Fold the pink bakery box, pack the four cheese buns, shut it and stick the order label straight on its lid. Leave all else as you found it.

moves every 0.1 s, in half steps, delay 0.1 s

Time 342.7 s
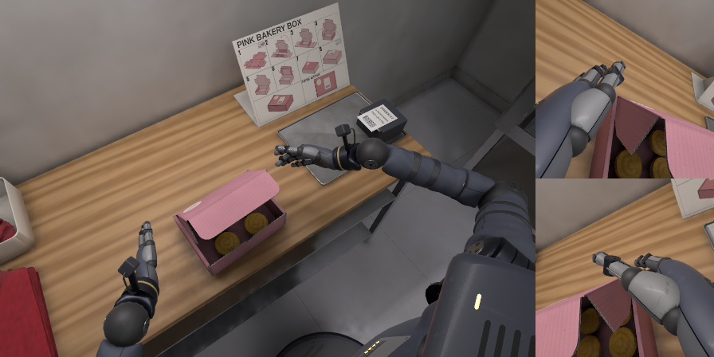C558 R510683366421545458468527591029t573548610i518619618m504565613r486574617l472581605e631669335 L447683319564545563577473442029t555396574i527357596m504347602r482358601l460377585e430672195

Rt448445515i498487506r504465453l507457458
Rt464471501r501494477l505489470
Rt488488497m501499496r500498492l504499491
R500492498t493501499i500495502r500501495l502501495 L498502502500502500500
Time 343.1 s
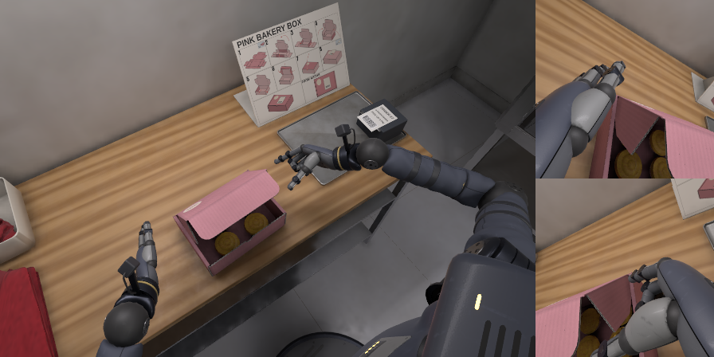C558 R510683366421545458468527591068t518492624i515606624m506544575r490539569l477538563e631669335 L447683319564545563577473442029t555396574i527357596m504347602r482358601l460377585e430672195

R506456490t497512500i500488502m500500499 L492510510498508496500
R508422484502498498500t498515501i500483502r500501498 L483520520496514492500
R499422482514492492500t499512500l500500499 L477526525498518492500
R485440482524486487500t500504500i500490500 L475528527498518492500
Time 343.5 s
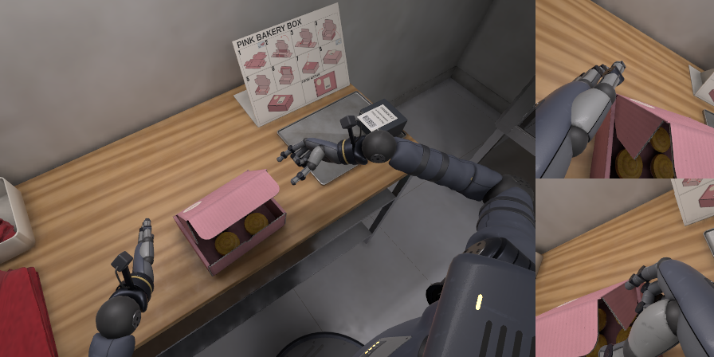C558 R511670363423548459466524591047t515505625i515590626m506544574r490540566l479539560e632663339 L445687322571543556570468436029t555396574i527357596m504347602r482358601l460377585e429671200

R472460485535480483500t500505500i500497500 L475526527496518492500
R464472485543476479500i500497500 L475526525496518492500
R460478485545476477500t500504500 L479526525496518494500
R460480483545476477500t500513499i500489499m500500498r500500498l500500498 L481526523498518494500
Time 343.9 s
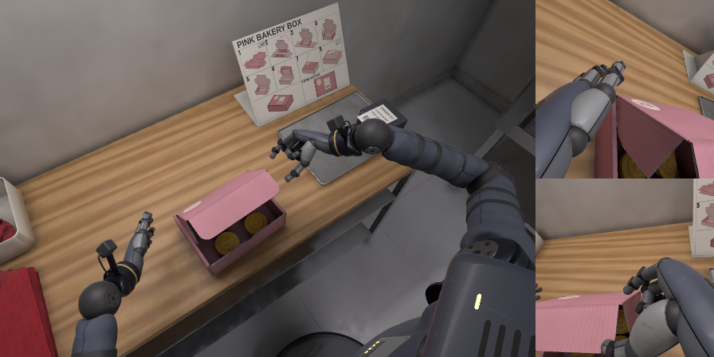C558 R505664360438570465454503589041t515509625i516585626m506544574r490540566l479539560e620663347 L440692328581539545558463428029t555396574i527357596m504347602r482358601l460377585e430672209

R461480481545476477500t500502500i500499500m501500500r500501500l500500499 L485526522498518494500
R459482481545476477500t500512499i500488499m500500498r500500498l500500498 L489528522498518496500
R449488474539480475500t500494500i500505500m500500501r500500501l501500501 L493528520498518498500
R437494464531486473500t500494500 L495528518498520498500
